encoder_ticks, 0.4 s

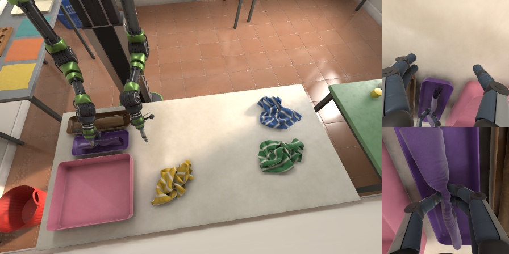R joints -19 5 79 -33 -47 -141, 557 -129 47, 9 -13 -99, -99 13 -11, 0, tips 0 -5 143, 12 7 145, -12 7 145. L joints -9 4 92 -13 -57 -159, 555 168 106, 0 0 -100, 99 15 0, 110, tips 0 64 146, 12 -63 147, -12 -62 147. Torso joints 765. Base. Camera 1041 383 1057, -44 5 -90, 15 99 -1
1836,2104,2942,1671,1515,444,0,0,-5,143,12,7,145,-12,7,145,1945,2093,3089,1895,1395,235,110,0,64,146,12,-63,147,-12,-62,147,765,0,0,2048

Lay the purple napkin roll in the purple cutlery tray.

1833,2095,2946,1666,1517,452,0,0,4,138,12,-3,141,-12,-1,141,1945,2093,3089,1895,1395,235,110,0,64,146,12,-63,147,-12,-62,147,765,0,0,2048
